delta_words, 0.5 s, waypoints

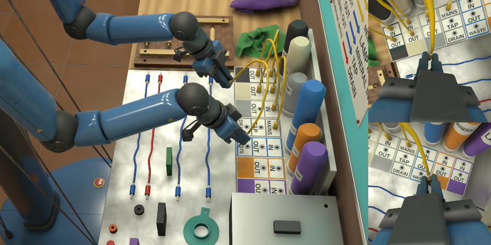R 135 983 706, 57 81 10, 39 -16 -91, 12. L 106 988 906, 53 84 -10, -46 19 -87, 12. Base. Camera 1111, -1 79 61, 100 2 0

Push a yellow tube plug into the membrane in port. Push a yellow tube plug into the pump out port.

R right 82 down 24 away 28 tipaway 12 cw 14 tipright 12 close 12 L right 73 down 25 near 28 tipnear 16 ccw 12 tipright 13 close 12 B500500500
